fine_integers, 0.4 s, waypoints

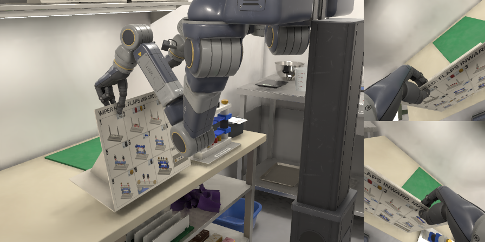R 489 -165 1187, -9 0 -100, 100 3 -9, 0, tips 15 38 124, 24 51 125, 6 52 124, -10 42 56, -22 41 51. L 482 76 1187, -9 0 -100, -100 -2 9, 0, tips 15 -38 124, 23 -52 124, 6 -51 125, -10 -42 56, -22 -42 51. Base. Camera -365 990 1509, 54 -80 -28, -83 -56 0
48944,-16451,118720,-21438,-22034,905,0,1528,3813,12408,2383,5124,12546,633,5201,12408,-1031,4201,5624,-2176,4092,5117,48157,7558,118709,21997,-21505,-1064,0,1518,-3813,12389,2287,-5198,12407,555,-5119,12533,-1043,-4242,5602,-2191,-4160,5139,0,0,0

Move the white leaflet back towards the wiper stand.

49030,-22546,117737,-21456,-22043,954,0,1613,5052,11969,2176,4372,12242,591,4799,12202,-1006,4185,5635,-2098,4015,5154,48312,1464,117788,21997,-21490,-1000,0,1517,-5013,11989,2220,-4818,12275,537,-4273,12075,-1064,-4268,5565,-2171,-4158,5090,14,8,-1
